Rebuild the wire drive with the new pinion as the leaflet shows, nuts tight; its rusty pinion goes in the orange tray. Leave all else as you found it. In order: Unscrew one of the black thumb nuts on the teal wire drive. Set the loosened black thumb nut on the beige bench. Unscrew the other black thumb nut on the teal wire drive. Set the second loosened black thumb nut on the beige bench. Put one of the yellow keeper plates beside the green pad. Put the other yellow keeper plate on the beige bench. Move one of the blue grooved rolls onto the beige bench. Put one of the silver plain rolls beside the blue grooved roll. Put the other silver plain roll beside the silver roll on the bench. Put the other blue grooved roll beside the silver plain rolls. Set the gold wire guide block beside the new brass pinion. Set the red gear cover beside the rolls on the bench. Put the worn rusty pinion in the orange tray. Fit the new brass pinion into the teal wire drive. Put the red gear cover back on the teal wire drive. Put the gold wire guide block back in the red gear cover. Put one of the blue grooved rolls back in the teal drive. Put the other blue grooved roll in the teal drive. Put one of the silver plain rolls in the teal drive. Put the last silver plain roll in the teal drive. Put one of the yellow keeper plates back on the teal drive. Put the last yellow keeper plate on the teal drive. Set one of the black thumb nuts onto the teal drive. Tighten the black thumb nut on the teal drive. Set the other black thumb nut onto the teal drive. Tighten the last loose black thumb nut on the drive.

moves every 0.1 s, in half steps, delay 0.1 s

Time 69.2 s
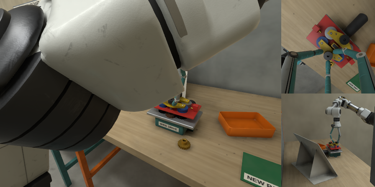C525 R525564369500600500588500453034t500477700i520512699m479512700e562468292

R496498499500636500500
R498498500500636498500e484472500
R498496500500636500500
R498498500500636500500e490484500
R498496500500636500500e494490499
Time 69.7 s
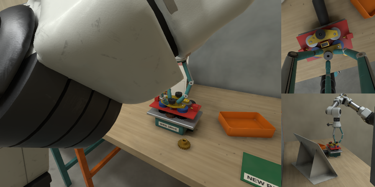C525 R525564369500600500501500400034t500477700i520512699m479512700e558461292

R496498499500636500500e500502500
R496498501500636500500e500502498
R496498499500638500500e507512497
R498498500500638500500e502504499
R498498500500636500500e505506497
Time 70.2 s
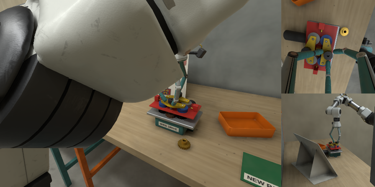C525 R524564369500600500412500452034t500477700i520512699m479512700e557460292

R498498500500636500500e498498500
R496498499500636500500t500503500i498499500m503498500e504508499
R498496500500636500500t500505500i496498500m505497500e499498498
R496496499500628500500t500505500i496498500m505497500
R498496500500586500500t500505500i496498500m505497500e489486502
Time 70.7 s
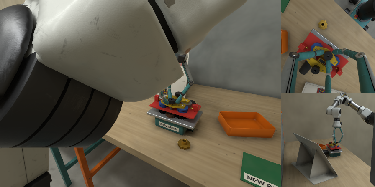C525 R525564369500600500416500554027t500481700i517510699m483510700e557459292

R496498499500532500500t500501500i499500500m502499499
R498498500500462500500t500506498i494497498m508495497
R496498499500408500500t500511496i487493495m514491494e524536493
R496498499500374500500t500514495i483490494m518489493
R498498500500364500500
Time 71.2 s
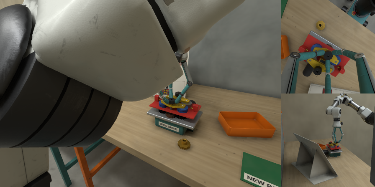C525 R525564369500600500411500546023t500482699i515510699m484508699e556459292

R496496499500364500500i486489494m519491493e521538497
R496496501500364498500
R496498499500362498500m519492493e519536496
R496496499500370500500
R496496499500410500500
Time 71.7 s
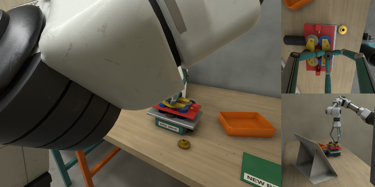C525 R525564369500600500417500444022t500483699i515509699m485508699e561467292

hold
R496496499500488498500
hold
hold
R498498500500452500500e512522494
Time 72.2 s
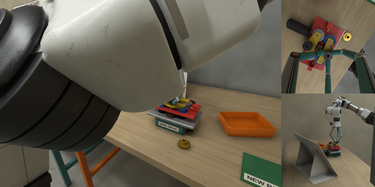C525 R525564369500600500437500423022t500483699i515509699m485508699e562469292

R498496500500404500500
R498496500500372500500e515534495
R496496499500364500500
R496498499500362500500e513530497
R498496500500362500500
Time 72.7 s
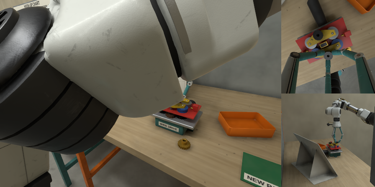C525 R524564369500600500511500401022t500483699i515510699m485508699e564473292

R498496500500364500500e511526496
R498496500500364500500
R498496500500362500500i486488494e503506495
R498496500500362500500
R496496499502362500500
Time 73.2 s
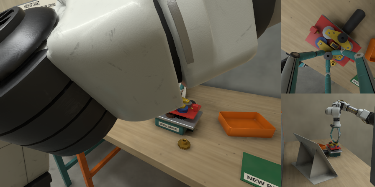C525 R525564369500600500593500463022t500483699i515509699m485508699e566477292

R498496500502364500500e501504494
R498496500500362500500
R496496501500362498500
R496496501500362500500
R496496499500364500500e501502494
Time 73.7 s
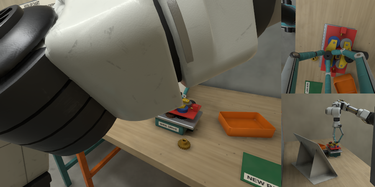C525 R525564369500600500576500565022t500483699i515509699m485508699e566477292

R496496499500364500500
R496496499500372500500t500510497i489492496m513493495
R496496499500416500500t500503499i496497499m505498499
R496496499500474500500t500499500i501500500m499500500
R496496499500544500500t500499500i501500500m499501500e498500500
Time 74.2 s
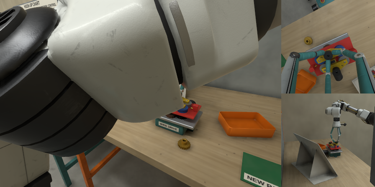C525 R525564369500600500498500600024t500482699i516509699m484509700e566478291

R496498499500594500500t500498500i502500500m499501500
R498498500500624500500t500498500i502501500m499501500e495488497
R498498500500634500500t500497500i502502500m498501500
R498498500500636500500m497501500e492484498
R498498501500636500500i501501500
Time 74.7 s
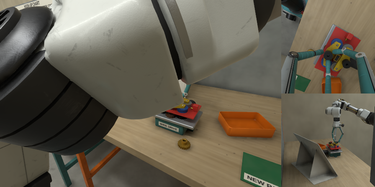C525 R525564369500600500569500572031t500478699i519511699m482511700e565475292

R496498499500636500500t500499500e493482494
R496496499500638500500i501500500
R496498499500638500500e491480496
R498496500500636500500
R498498500500636500500e488478497
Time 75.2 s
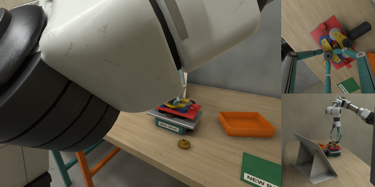C525 R524564369500600500596500473034t500477699i520511699m480511700e562469292

R496496499500636500500i500501500
R496498499500636498500e486474499
R496498499500636498500
R498498500500636500500
R498498500500636500500e492488498
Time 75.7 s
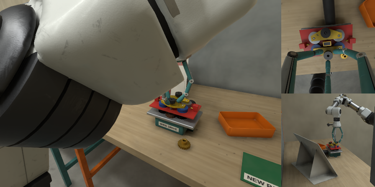C525 R524564369500600500522500402034t500477699i520512699m480511700e558462292

R498498500500636500500e497494497
R498498501500636500500e505506497
R498496501500636500500e500500498
R496496499500638500500e505508497
R498498500500638500500e502504499
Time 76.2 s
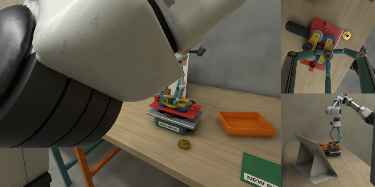C525 R525564369500600500425500434034t500477699i520512699m480511700e557459292

R496498499500636500500e507510497
R496498499500636500500e502504499
R496498499500636500500t500502500i498498500m503498499e502506500
R498498500500636500500t500504500i496497500m505497499e496494499
R498498500500628500500m505498500
